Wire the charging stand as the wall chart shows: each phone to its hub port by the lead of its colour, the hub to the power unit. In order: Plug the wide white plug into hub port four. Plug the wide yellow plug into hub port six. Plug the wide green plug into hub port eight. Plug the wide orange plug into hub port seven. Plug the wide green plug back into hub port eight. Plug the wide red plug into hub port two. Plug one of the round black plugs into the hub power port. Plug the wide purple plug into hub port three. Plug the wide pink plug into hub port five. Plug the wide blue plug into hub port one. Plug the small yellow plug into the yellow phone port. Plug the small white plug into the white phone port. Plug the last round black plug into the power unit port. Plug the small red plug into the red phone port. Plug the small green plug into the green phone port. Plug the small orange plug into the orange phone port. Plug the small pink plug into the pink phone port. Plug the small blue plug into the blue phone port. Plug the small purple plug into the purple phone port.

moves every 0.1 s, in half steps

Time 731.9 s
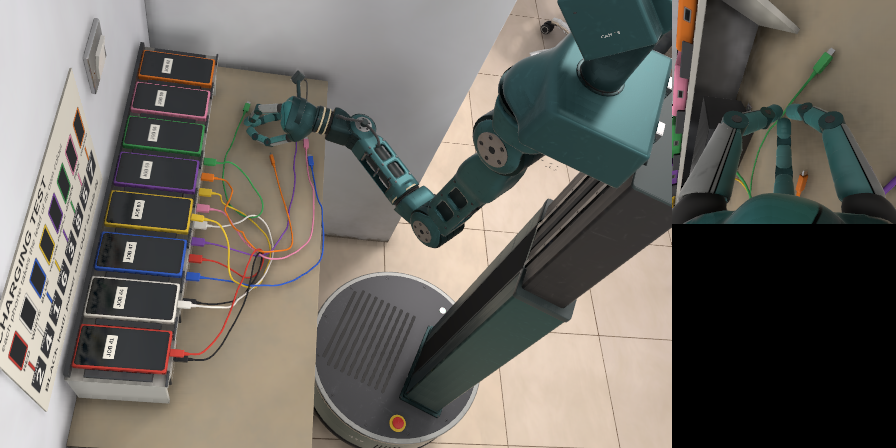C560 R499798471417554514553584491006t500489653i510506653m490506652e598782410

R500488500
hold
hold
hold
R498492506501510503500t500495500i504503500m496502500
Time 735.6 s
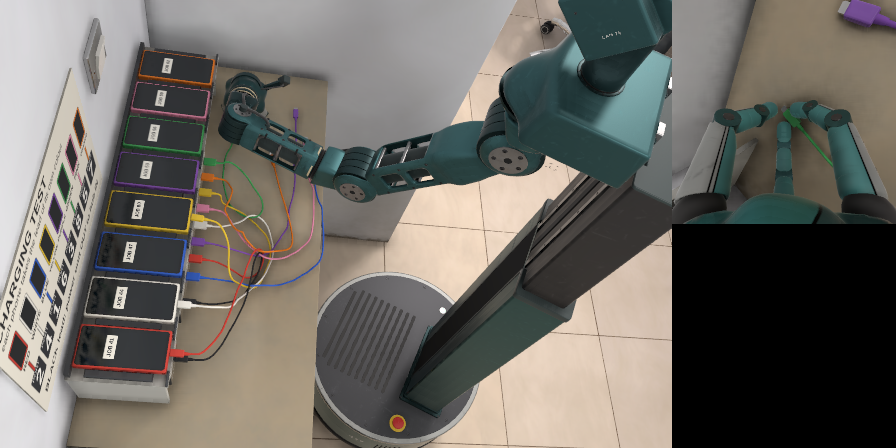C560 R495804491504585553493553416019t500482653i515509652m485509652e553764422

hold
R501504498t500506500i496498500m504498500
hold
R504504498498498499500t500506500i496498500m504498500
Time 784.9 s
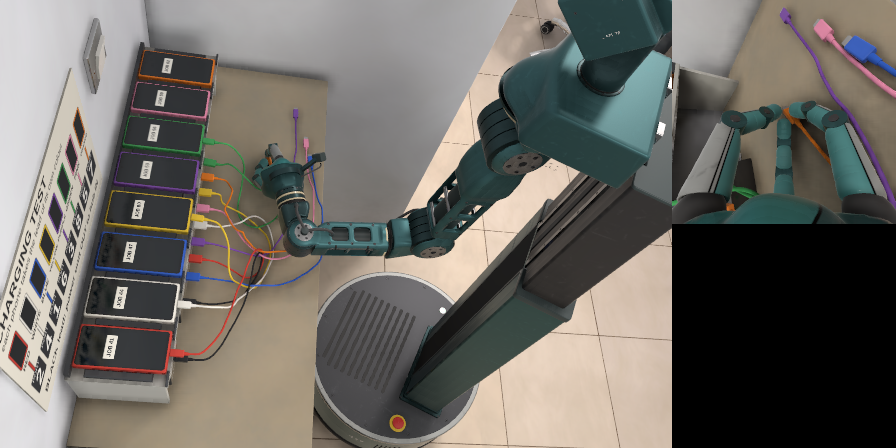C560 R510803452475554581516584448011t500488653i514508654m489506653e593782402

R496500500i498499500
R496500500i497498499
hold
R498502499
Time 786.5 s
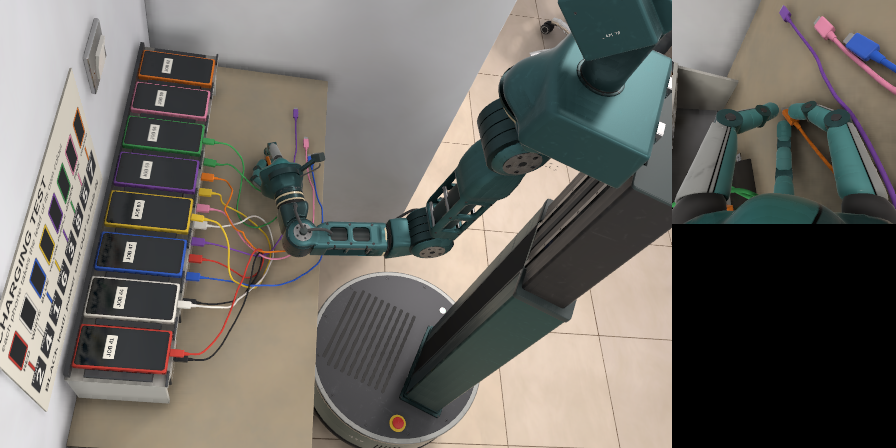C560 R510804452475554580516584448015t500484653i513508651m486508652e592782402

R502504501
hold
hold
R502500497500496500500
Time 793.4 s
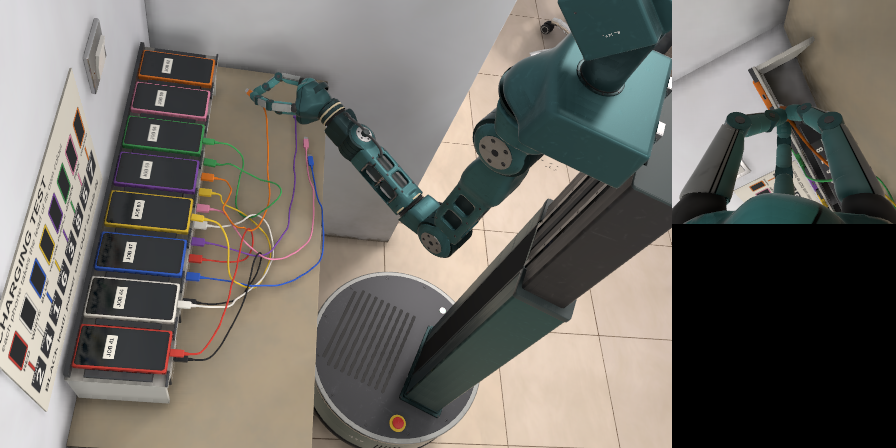C560 R501780479405521522494556418000t500496649i509505652m491505652e601782405

R489490502484480511500i483492490m517492490
R483484504476468515500i483492490m517492490
R485482505471464515500t500503499i483492490m517492490
R488480504471466515500i483492490m517492490
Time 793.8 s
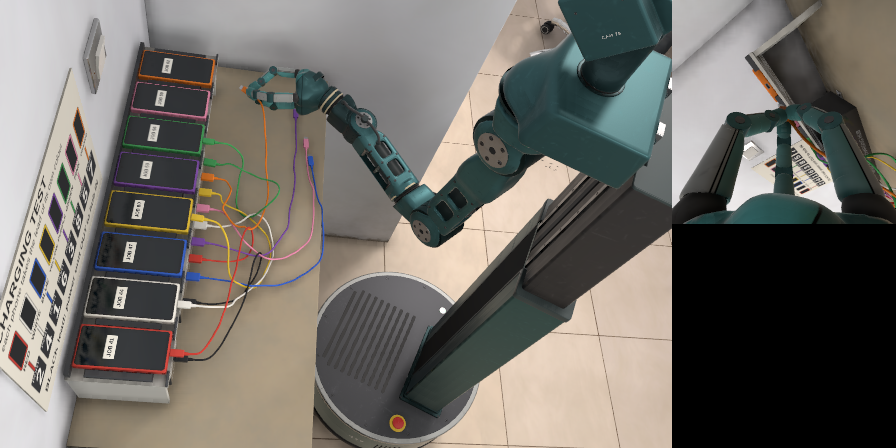C560 R498777479401513499506543410000t500496649i509505652m491505652e596782411

R492484502476472511500i483492490m517492490
R496486500484480506500i483492489m517492489
R498492499492490502500i483492489m517492489
Ri482492489m517492489
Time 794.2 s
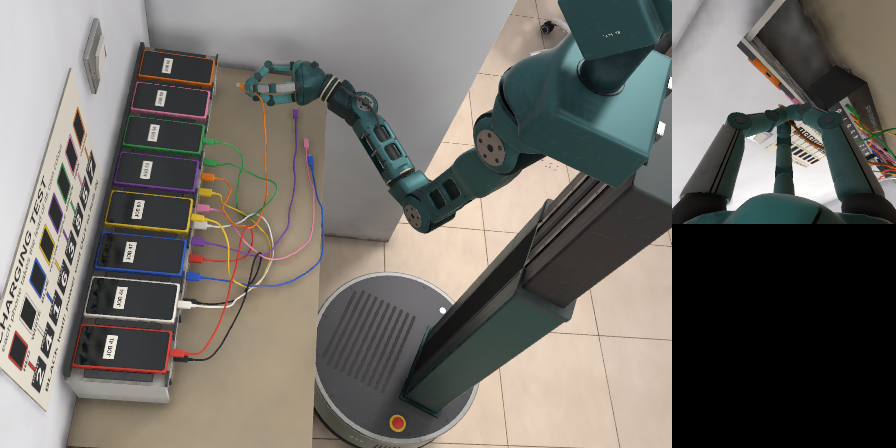C560 R497774478402506483518532407000t500496650i509505652m491505652e593781417

Ri483492489m517492489
Ri482492489m517492489
Ri482492489m517492490
Ri482492489m517492490
R499500502500498500500i482492489m517492489
R496502509493494500500i482492489m517492489
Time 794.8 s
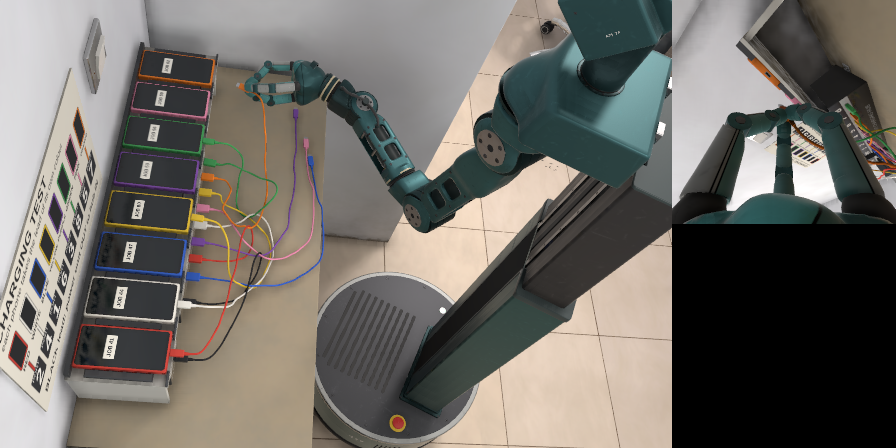C560 R496774478402506482519532407000t500496650i509505652m491505652e593781417

R493504519484488499500i482492489m517492489
R489506528476480496500i482492489m517492489
R485508531470476495500i482492489m517492490
R481506530469478492500i482492489m517493490
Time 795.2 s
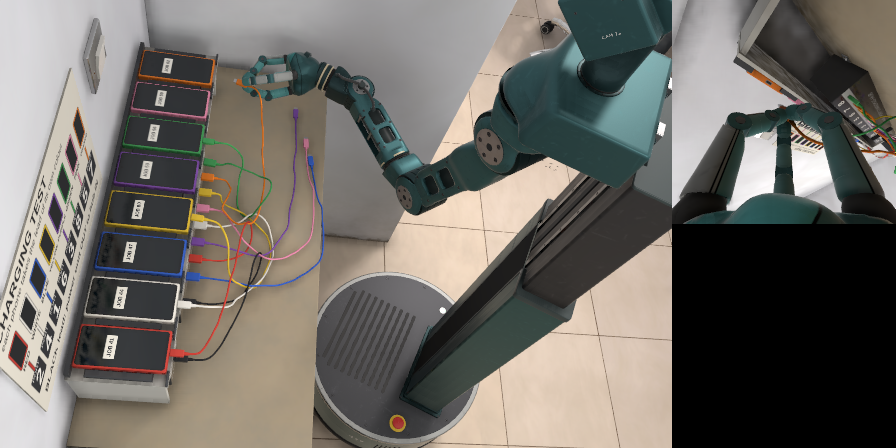C560 R494775483405504469531516406000t500496650i509505652m491505652e588778428

R474504526473480490500i482492489m517493490
R471502519479484491500i482492489m517493490
R474500512485490493500i482492489m517493490
R482500505492494495500i482492489m517493490
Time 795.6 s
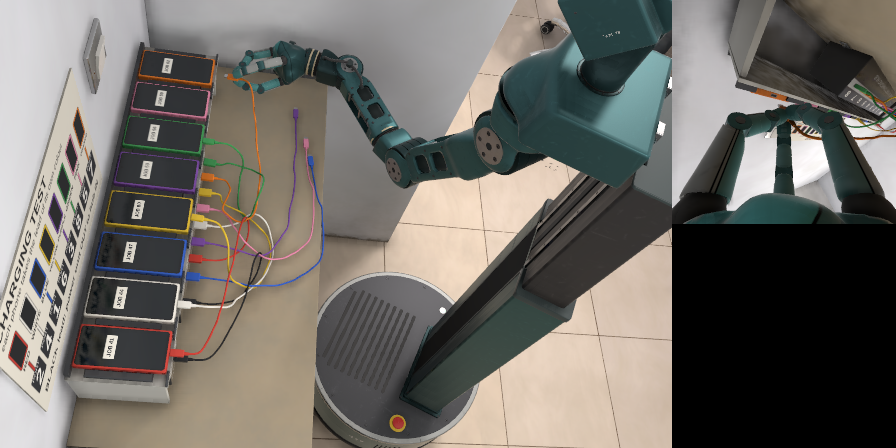C560 R489776487410503457543498410000t500496650i509505652m491505652e582772439

Ri482492489m517493490
Ri482492489m517493490
Ri482492489m517493490
Ri482493489m517493490
Ri482493489m517493490
Ri482493489m517493490
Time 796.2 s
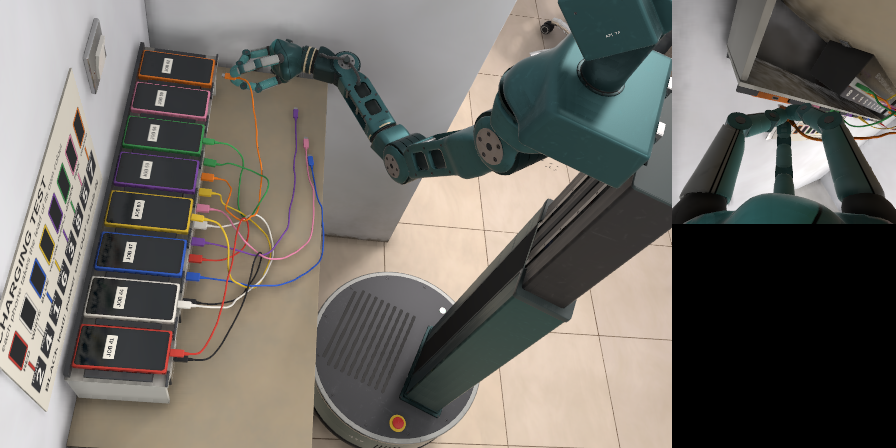C560 R488776487410503456544497410000t500496650i509505652m491505652e581771440

Ri482493489m517493490
Ri482493489m517493490
Ri482493489m517493490
Ri482493489m518493490
Ri482493489m518493490
R497500501i482493489m518493490
R493502503500496500500i482493489m518493490
R488502504500492500500i482493489m518493489
R488500504i481493489m518493489
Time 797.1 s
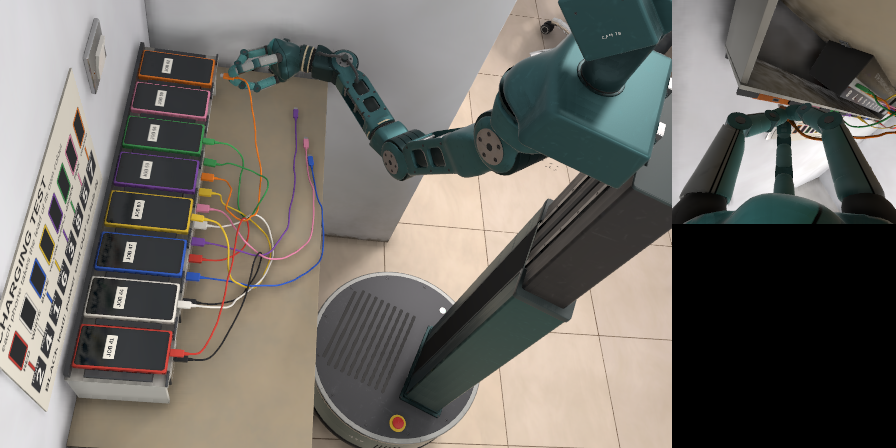C560 R487776487411503454546497411000t500496650i509505652m491505653e580770442

R489500502t500502499i481493489m518493489
R491498499i481493489m518493489
R494498498i481493489m518493489
R496500500i481493488m518493489
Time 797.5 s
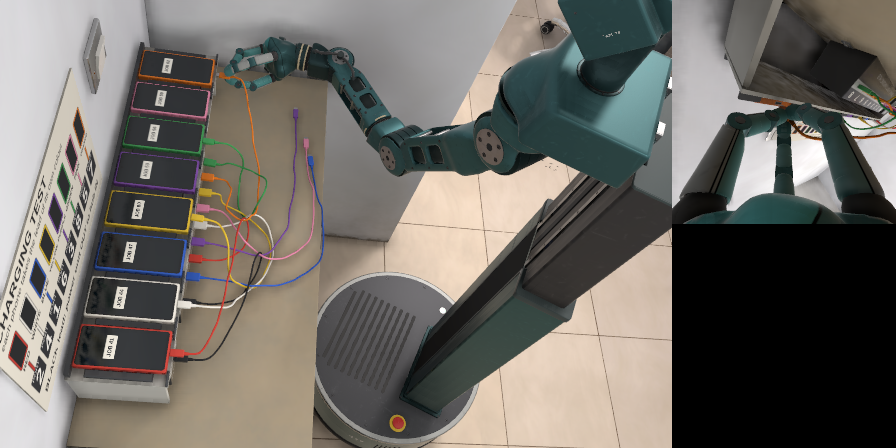C560 R485776487412503453547497412000t500496650i509505652m491505652e578769443

Ri481493488m518493489
Ri481493488m518493489
Ri481493489m518493489
Ri481493489m518493489
Ri481493489m518493489
Ri481493488m518493489
Ri481493488m518493489
R497500501i481493488m518493489
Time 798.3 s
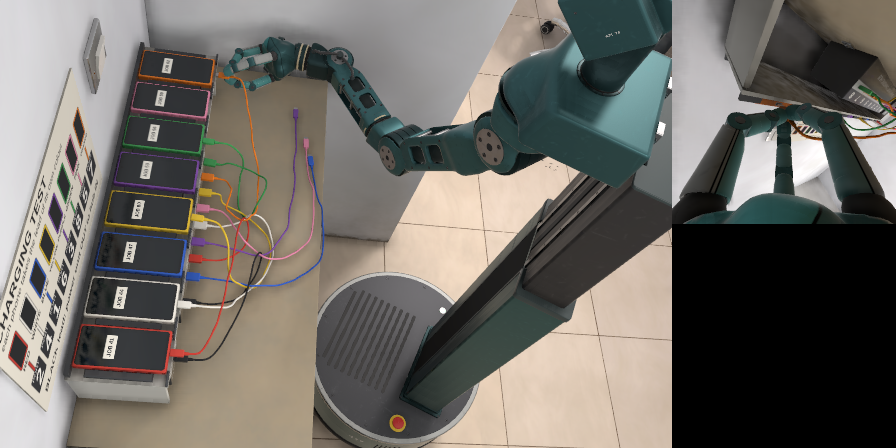C560 R484776488412503453547497412000t500496650i509505652m491505652e578769443

R494500501i481493488m518493489
R493498500i481493488m518493489
R493500500i481493488m518493489
Ri481493488m518493489
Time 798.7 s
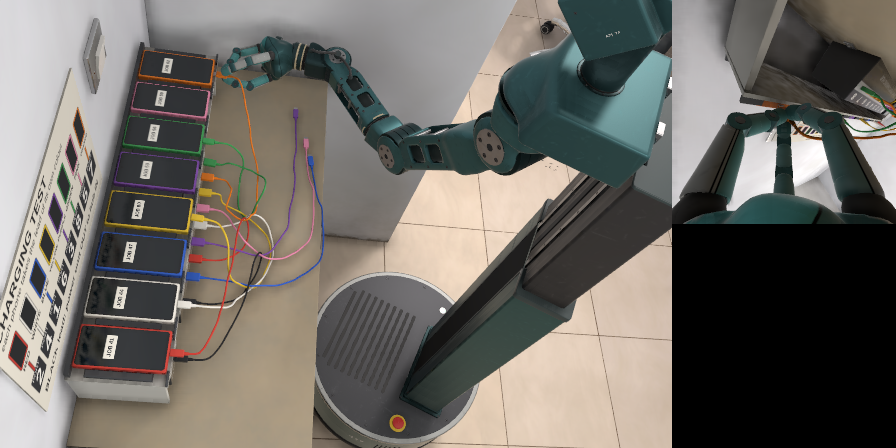C560 R483776488412503453547497412000t500496650i509505652m491505652e577768443

R496500500i481493488m518493489
R493500500i481493488m518493489
Ri481493488m518493489
Ri481493488m518493489
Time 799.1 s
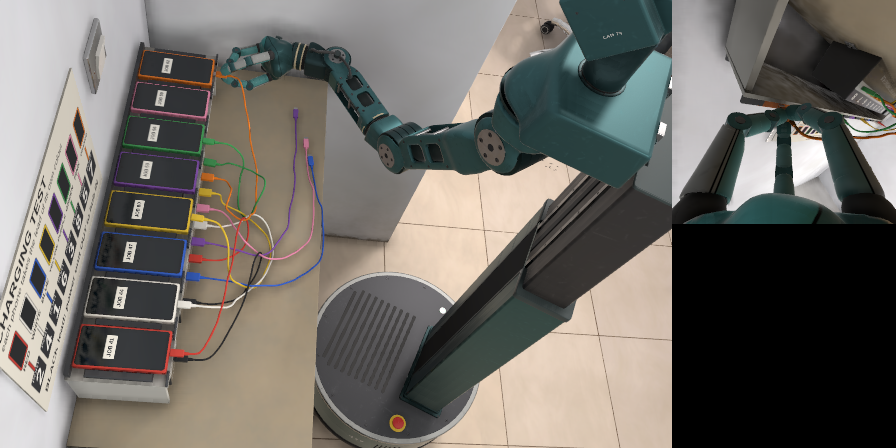C560 R483776488412503453547497412000t500496650i509505652m491505652e577768444

Ri481493488m518493489
Ri481493488m518493489
R498502499i481493488m518493489
Ri481493488m518493489
R497500501i481493488m518493489
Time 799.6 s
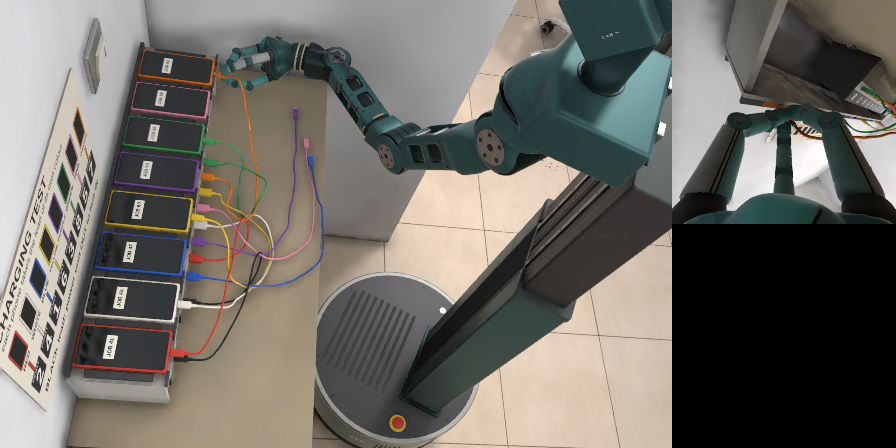C560 R483776488412503453547497412000t500496650i509505652m491505652e577768443

R500498500i481493488m518493489
R498498499i481493488m518493489
R496498500i481493488m518493489
Ri481493488m518493489
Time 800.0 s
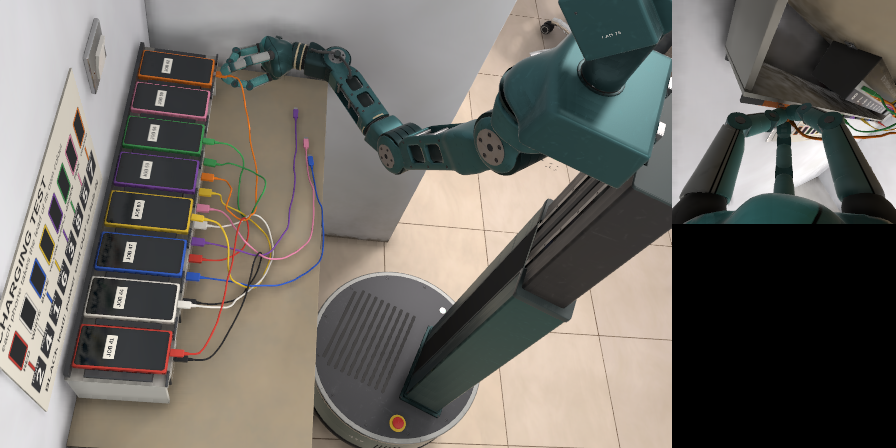C560 R483775488412503453547497412000t500496650i509505652m491505652e577768443

R494500501i481493488m518493489
Ri481493488m518493489
R494498498i481493489m518493490
Ri481493489m518493490
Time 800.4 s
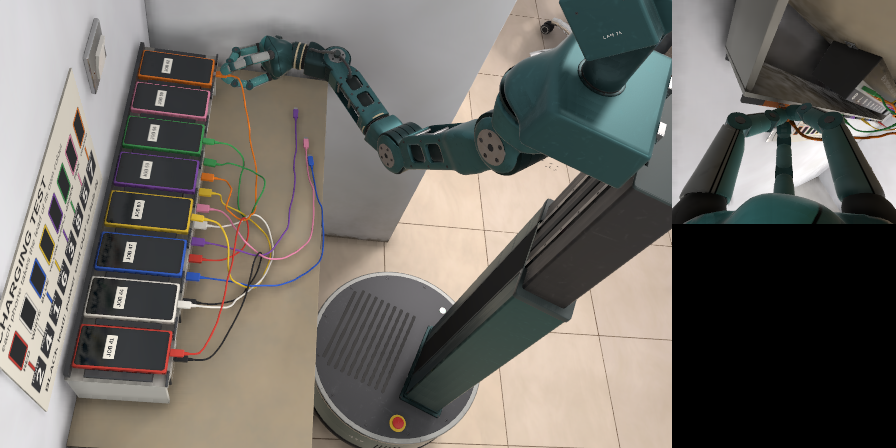C560 R483775488412503453547497412000t500496650i509505652m491505652e577768444

R491500499t500501500i481493489m518493490
Ri481493488m518493489
R491500499i481493488m518493489
R491500499i481493488m518493489
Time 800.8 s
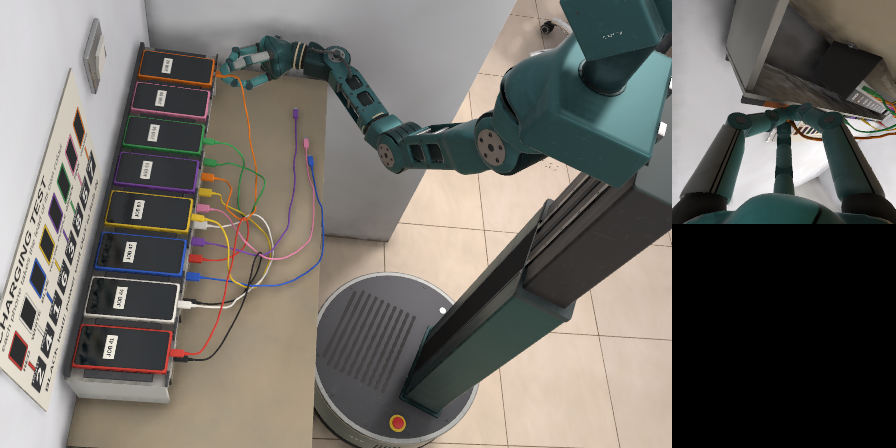C560 R483775488412503453547497412000t500496650i509505652m491505652e577768444

Ri481493488m518493489
R489500498499498502500i481493488m518493489
R488500500i481493489m518493490
R488500500500498500500i481493489m518493490
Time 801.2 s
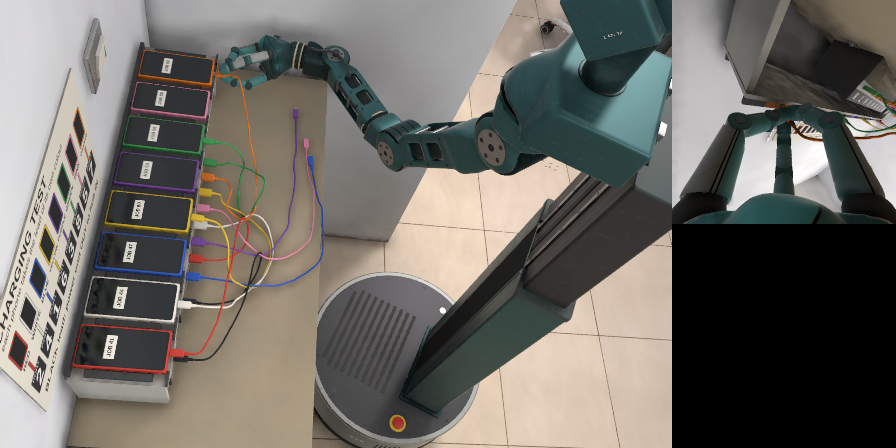C560 R482775488412502452548497412000t500496650i509505652m491505652e576767444

Ri481493489m518493490
R487500499500498500500i481493489m518493489
R487500499500496500500i481493489m518493489
R487500499i481493489m518493489
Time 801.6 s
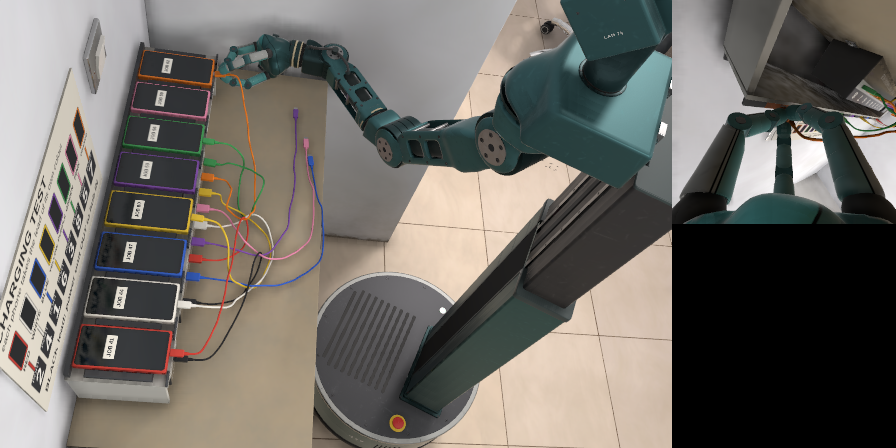C560 R482775488413502450550497413000t500496650i509505652m491505652e575766446

R485500497500498500500i481493489m518493490
R486500496500498500500i481493489m518493490
R488500497500496500500i481493489m518493490
Ri481493489m518493490
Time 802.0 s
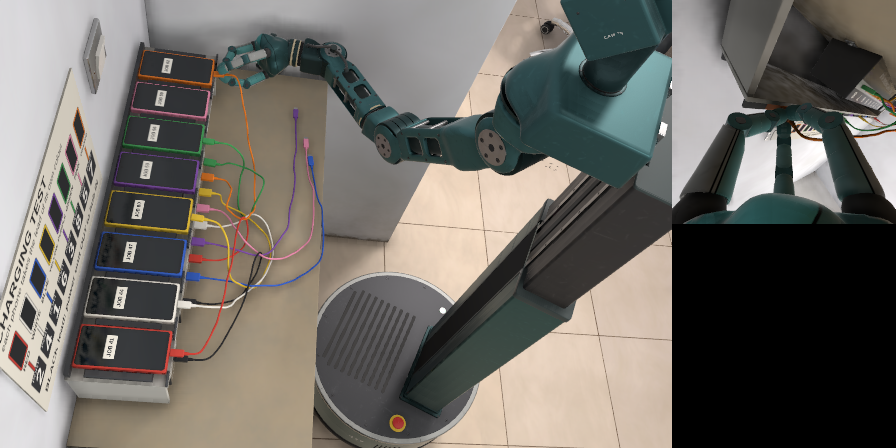C560 R481775488414502448552497414000t500496650i509505652m491505652e574765447

R487500499500498500500i481493489m518493490
R485500497500498500500i481493489m518493489
R496502500500500500500t500501499i481494489m518493489
Ri481494489m518493489
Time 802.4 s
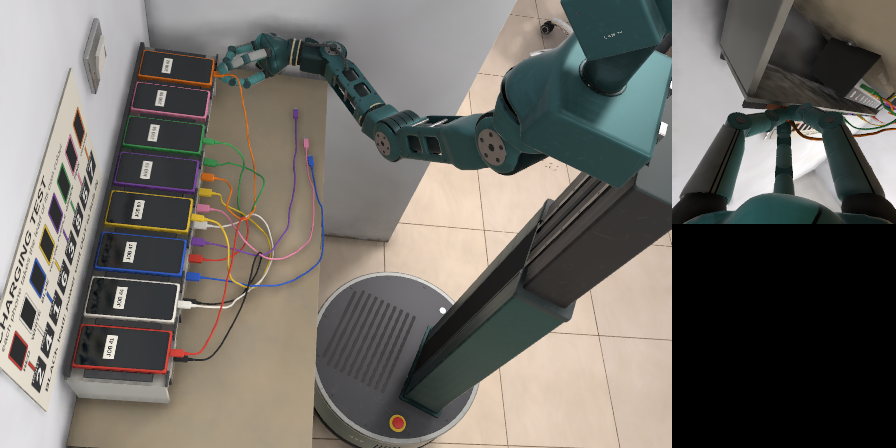C560 R481775488415502448552497415000t500496650i509505652m491505652e574764448

Ri481493489m518493490
Ri481494489m518493490
Ri481494489m518493490
Ri481494489m518493490
R497502501i481494489m518493490
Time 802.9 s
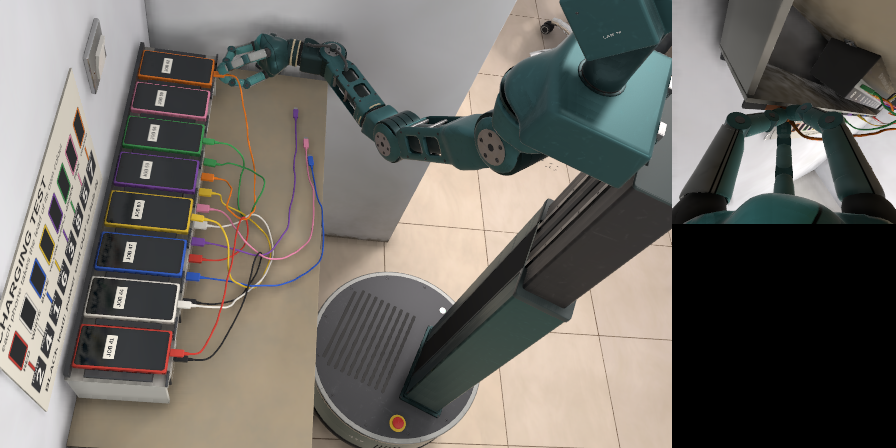C560 R481775488415502448552497415000t500496649i509505652m491505652e574764448

Ri481494489m518493490
Ri481494489m518493489
Ri481494489m518493489
Rt500501500i484495492m515495492
Ri494498497m506498497
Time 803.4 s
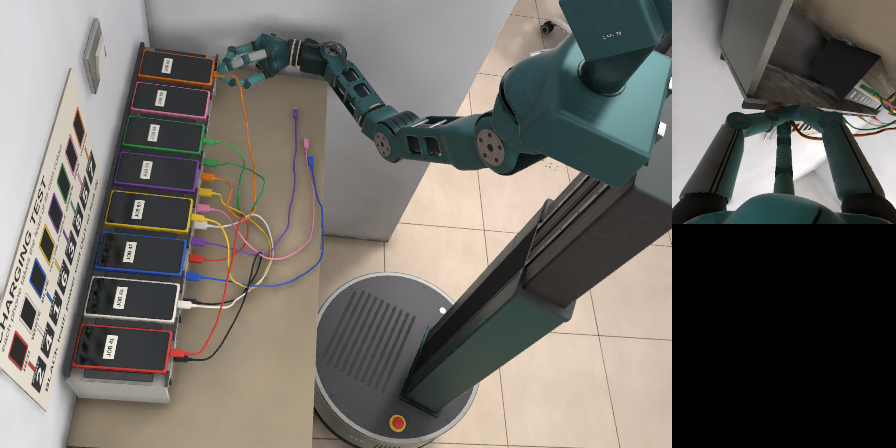C560 R481776488415502448552497415001t500495650i509505652m491505652e574764448

R497500501t500499500i501500500m499500500
hold
Rt500497500i501501500m499501500
Rt500497500i501501499m498501499
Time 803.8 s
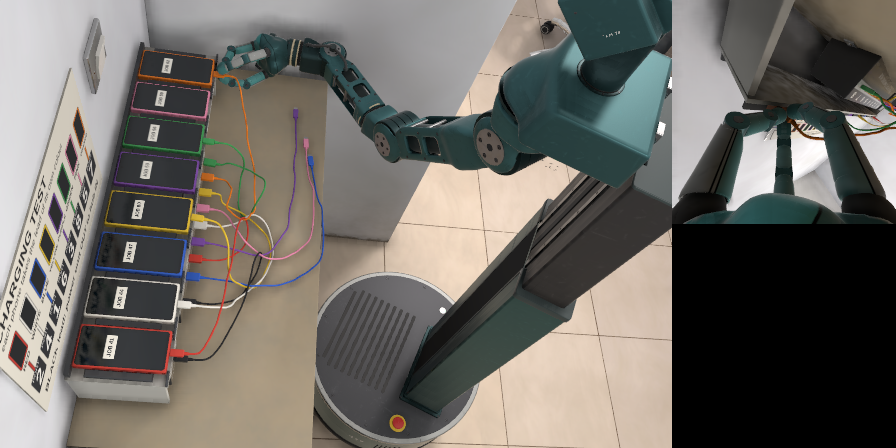C560 R481776488415502448552497415005t500494650i511507653m489507653e574764448

R498500499
Ri501501499m499501500
hold
R503500499t500499500
R504500500t500496502i500500501
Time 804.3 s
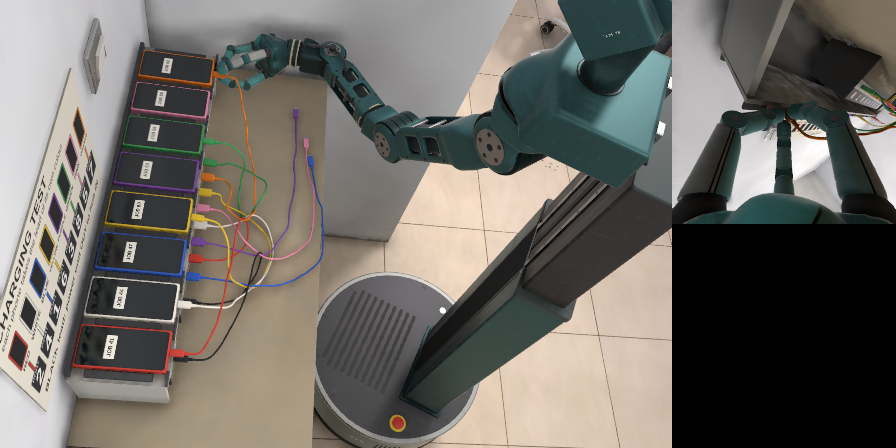C560 R481776488415502448552497415009t500492650i513507651m487507652e574764448

R506500502500502500500t500495502
R509500504t500495502
R514500504500504500500
R518498505500506500500t500498501
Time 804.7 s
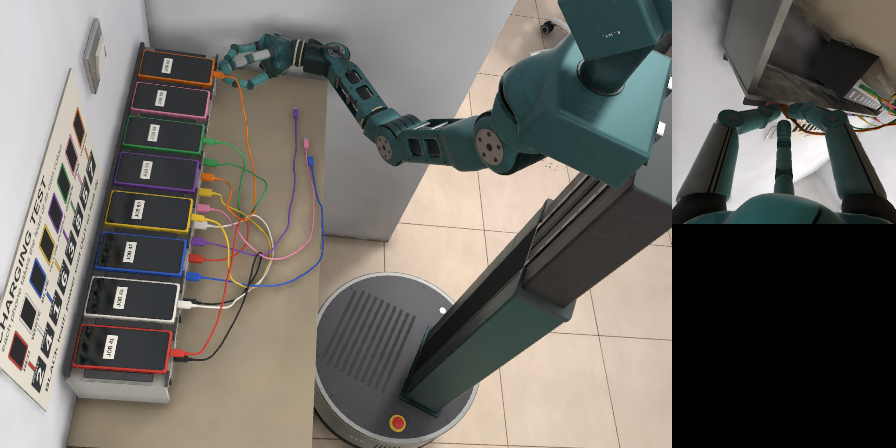C560 R483776489414502450550497413012t500486652i513507652m487507652e576766447

R524498504500510500500
R529498502500514500500
R536498499500516500500
R538498501500516500500
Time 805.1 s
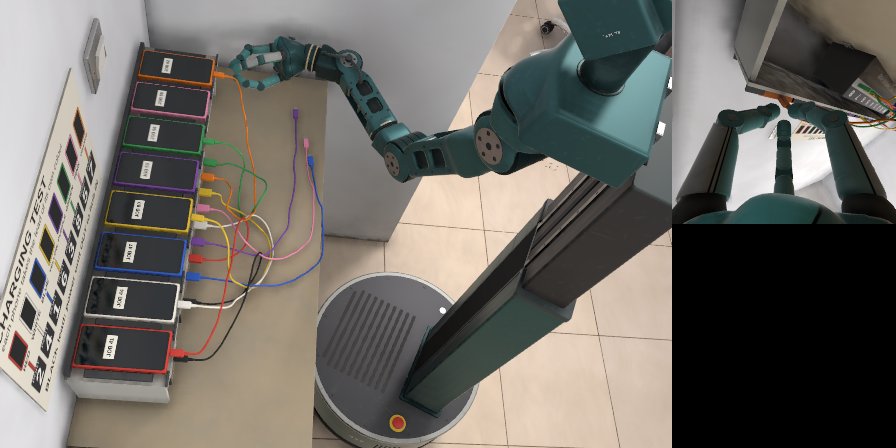C560 R490775490409503459541497409013t500486652i513507652m487507652e581771440

R526498500500510500500
hold
R500500500
hold
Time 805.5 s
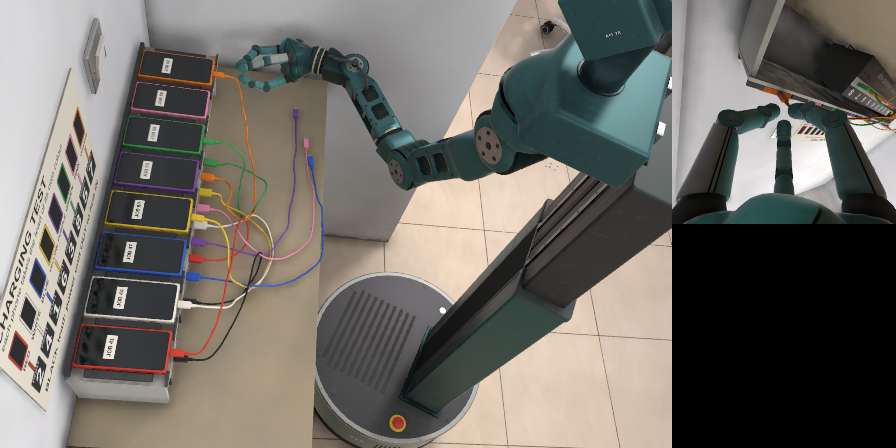C560 R492775490408503462538497408013t500486652i513507652m487507652e584773437

hold
hold
R516500498500510500500t500495500i505503500m496502500
R533498497500518500500t500489500i509505500m491505500
R547494494508524503500t500489500i510506500m490506500
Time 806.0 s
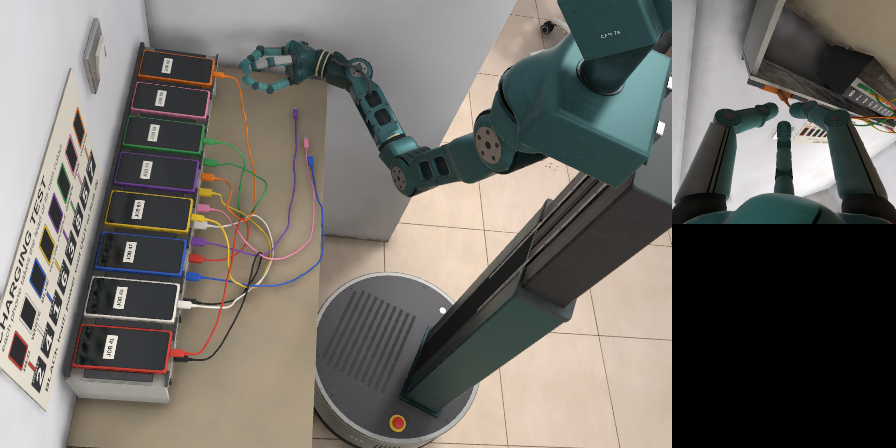C560 R495775490405503468532497405021t500481652i516509652m484509652e587775433

R550488492518528505500m493504500
R550488489529532507500
R546492487539536506500
R543498485542538501500
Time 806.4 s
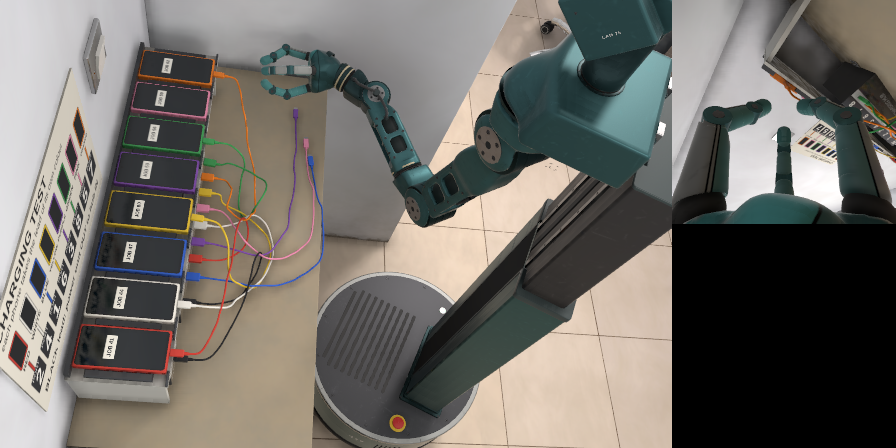C560 R506773489400504492509517402036t500474652i523513652m477513652e595781418

R540502483539538494500
R535506482534538491500
R531510482529538485500
R528514482524536482500
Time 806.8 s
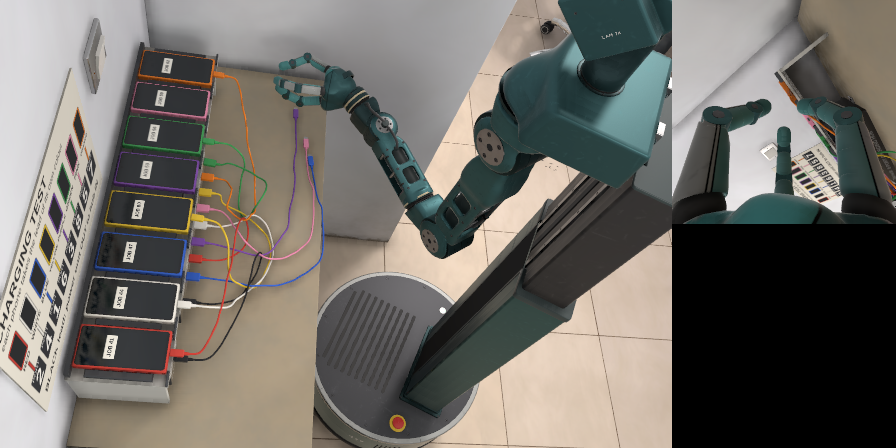C560 R514775486403510522484542411036t500474652i523513652m477513652e603782402

R524514482520532480500
R520516480516532475500
R520518480513532468500
R521524478510532462500
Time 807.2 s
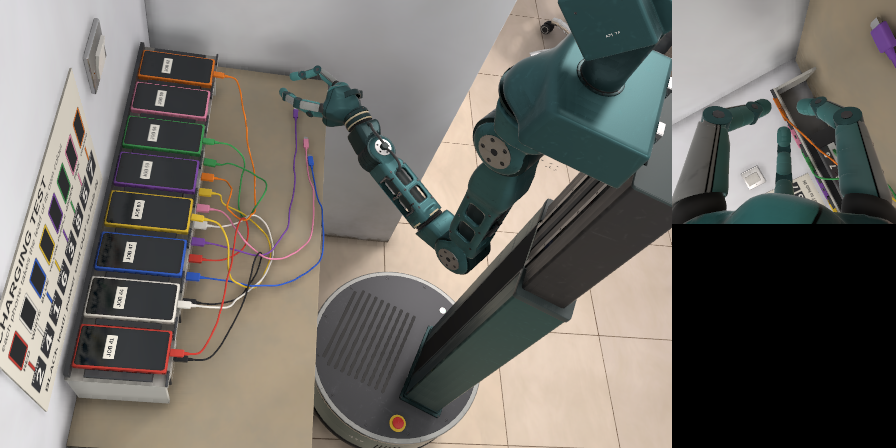C560 R519779482414523546474557422036t500474652i523513652m477513652e611782395

R521526478509530456500
R520526477504530453500
R518526476501528451500
R519524474496526447500
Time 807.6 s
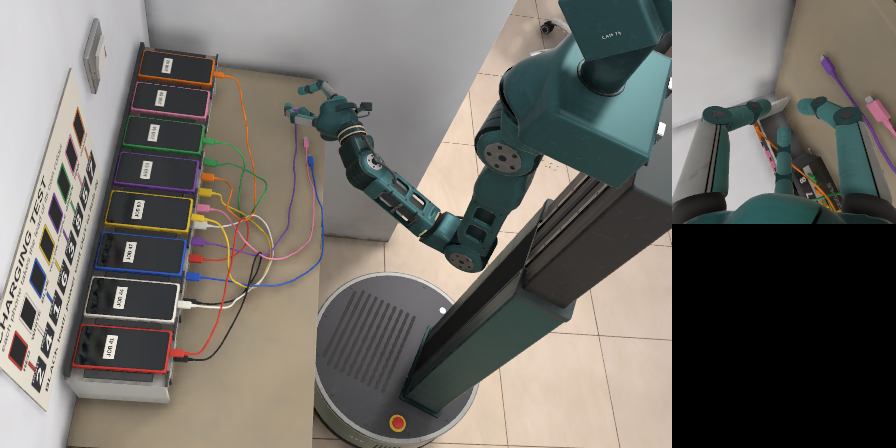C560 R524785478438546564479569430036t500474652i523513652m477513652e614781397

R521524471492524445500
R521522468489522443500
R522520466484522440500
R519518467482520446500
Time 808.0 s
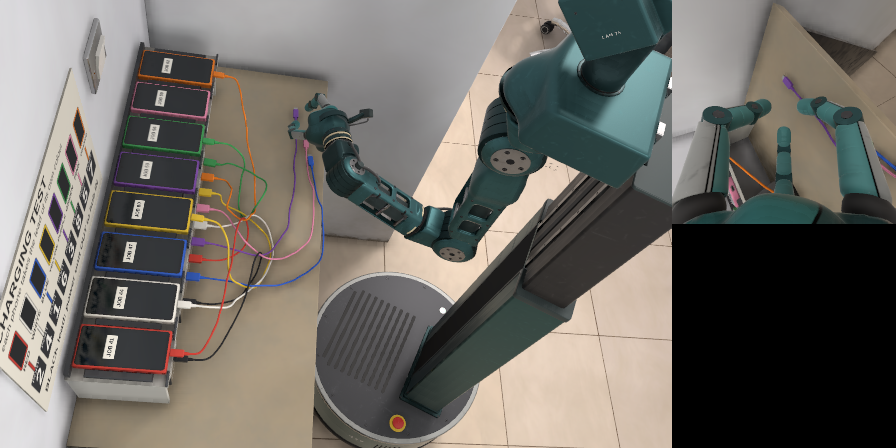C560 R530790471474569567496569428036t500474652i523513652m477513652e605782403

R517518470482516455500
R512524482486510470500
R504538493
R503536499
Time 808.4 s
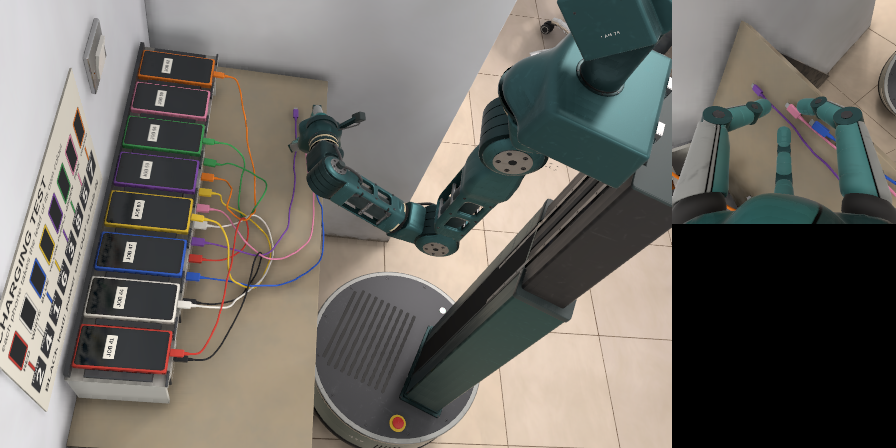C560 R533796466496579562505562422036t500474652i523513652m477513652e598782404

R502518501
hold
hold
hold
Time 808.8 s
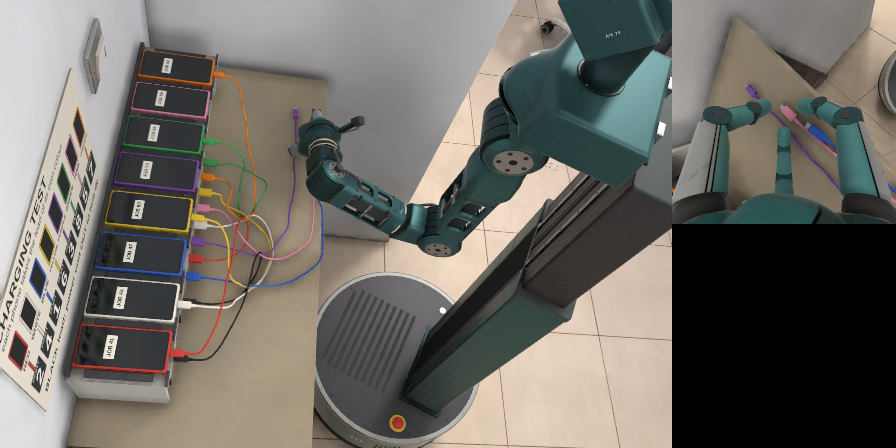C560 R533799466495579562505562421036t500474652i523513652m477513652e599782404

hold
R500508500501502498500
R502518501499506497500
R500520500
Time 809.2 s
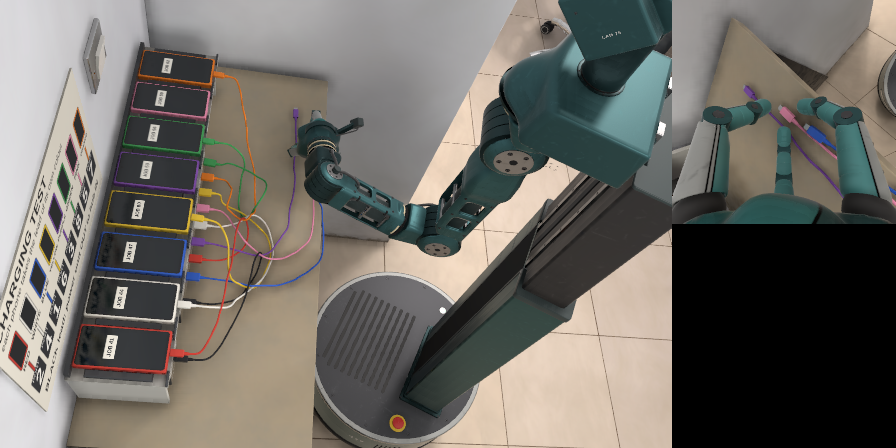C560 R533800466497579562504562421036t500474652i523513652m477513652e598782404

R499516502
R500512500
R500508500
R493504500
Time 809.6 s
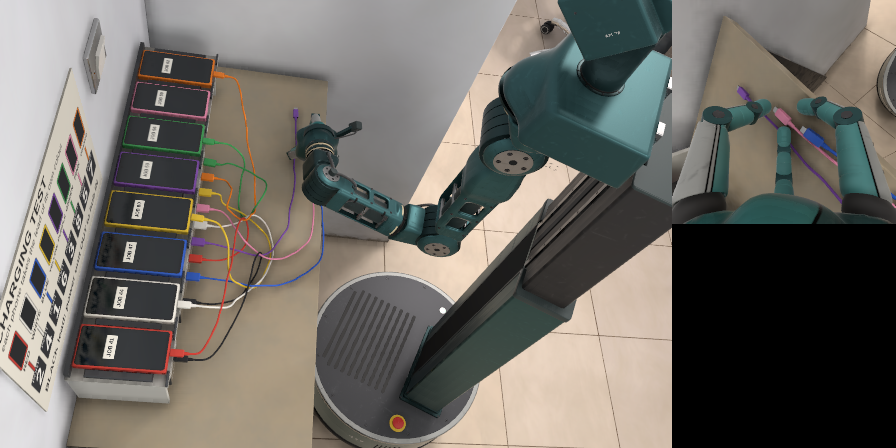C560 R533803466498579562504562421036t500474652i523513652m477513652e598782404

R487504501
R483502504
R483502504
R485502505m499501501
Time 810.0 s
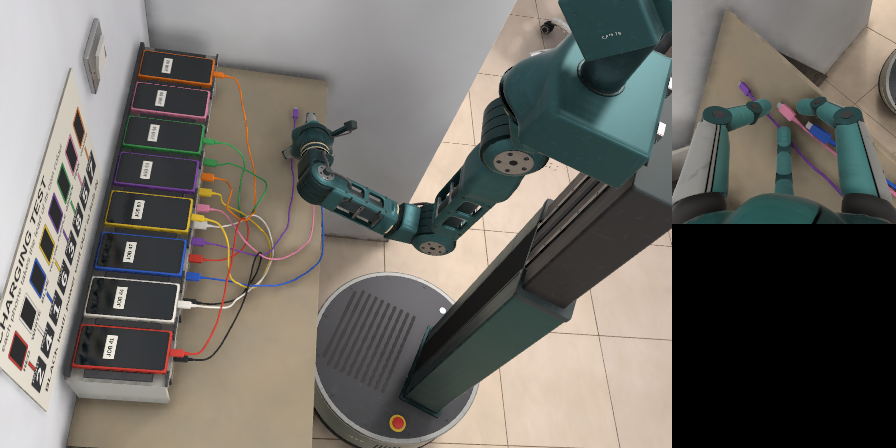C560 R530803467498579562504562421035t500474652i523513652m478513652e595782405

R489502502
R495500504m498501501
R504500505
R507498507
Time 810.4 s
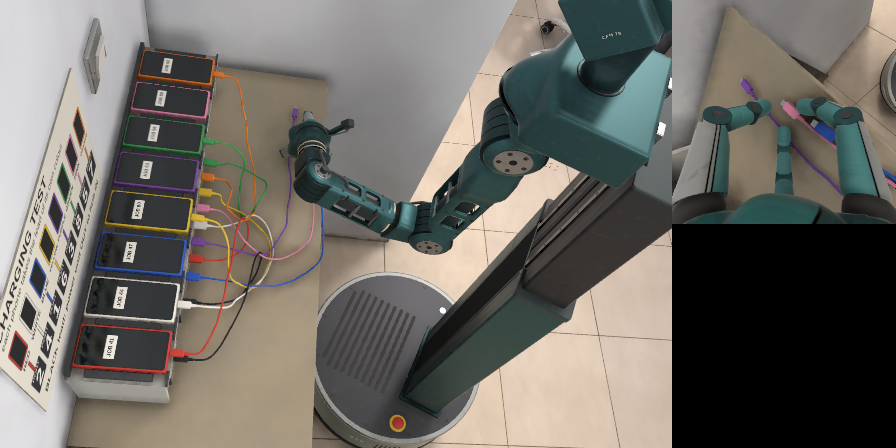C560 R529803468498579561504561421036t500474652i523513652m478513652e594782405

R510498506m498501500
R507498504
hold
Rm501500500
R500500500
Rt500503500i498499500m502499500
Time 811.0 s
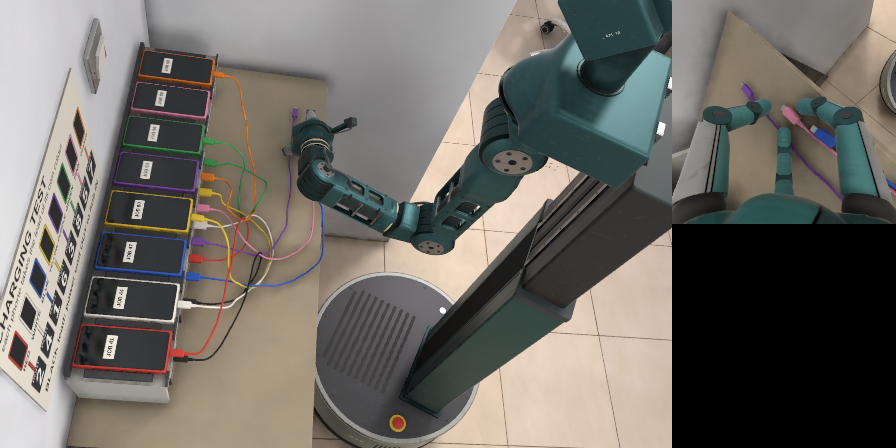C560 R531803468498579561504561421037t500474652i523513652m477513653e595782405

R500498500t500505500i496498500m504497500
R500498500502500501500
R502502497513498501500t500505500i496498500m504497500
R503508492525494502500i496498500m505497500
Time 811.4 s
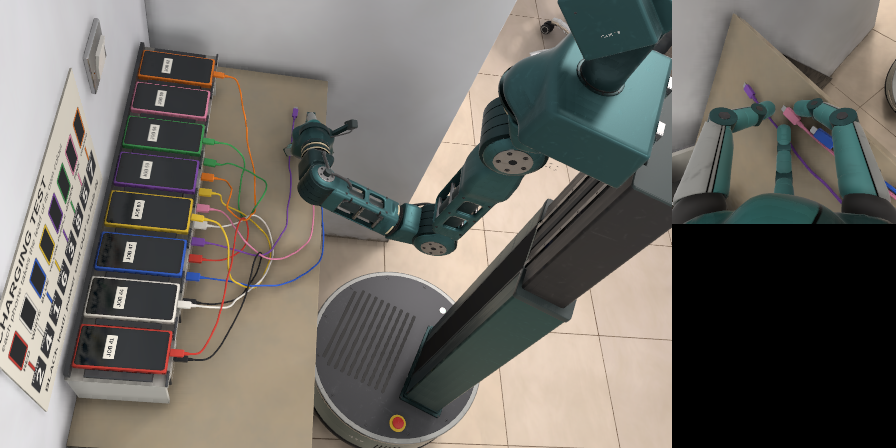C560 R531803468497575566504566425026t500480652i519511652m481511653e597782405

R503506492529494502500t500506498i492496497m508495497
R500504496529494502500t500501500i499499500m502499500
R501504498529494502500t500504498i495497497m506497497
R499504497529494502500t500509496i489494494m511494494
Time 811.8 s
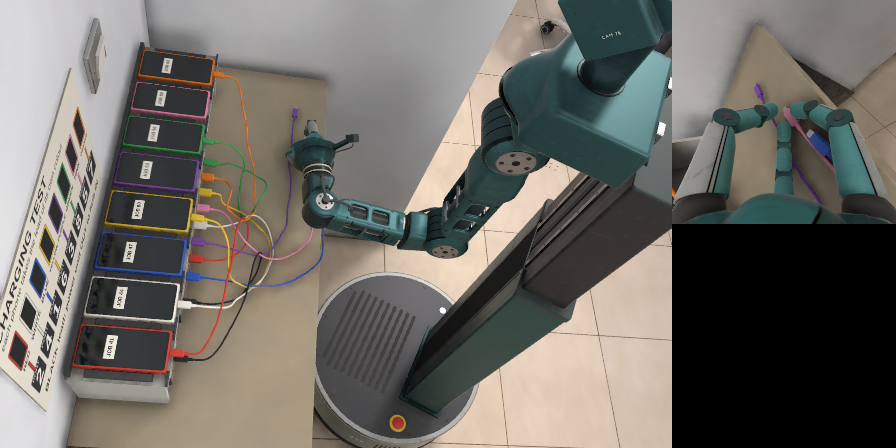C560 R531803468492558581506581442015t500484651i514508651m487508651e602782403

R499506497518496502500t500499501i501501501m498501501
R501508498507498500500m495503503
R500512500i506503504m494504504
R500512500m495503502
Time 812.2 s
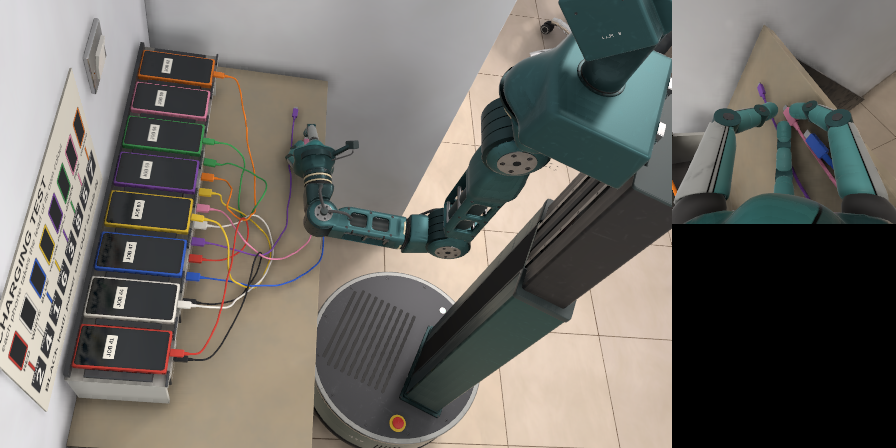C560 R531804467491553584506585448017t500482652i514508651m486508652e603782403

Rm495503502
R499512502
Ri504502502
Ri505503502m494503503
Rt500503500i501500502m496502502
Rt500505500i498499501m498501501
R499514502t500505500i497498501
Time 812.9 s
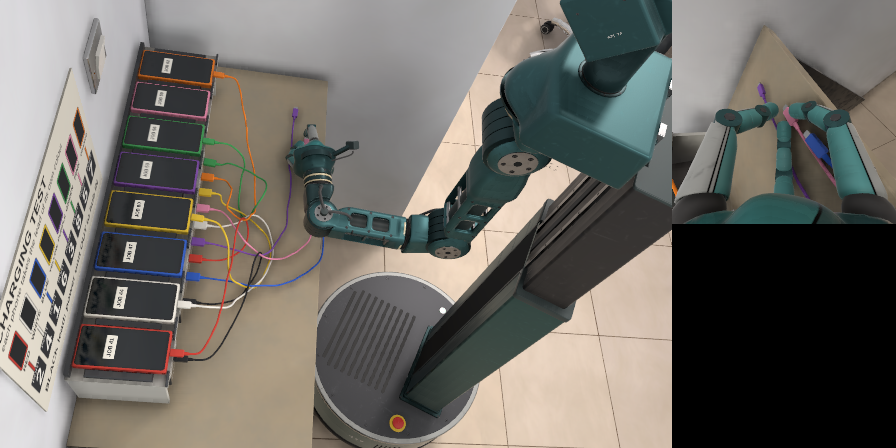C560 R531804467491553584506585448015t500484653i513508652m486508652e603782403

Rt500501500i501500500m499500501
R501516503t500503498i495497498m504498499
Rt500507496i491495495m509495496
R501518503
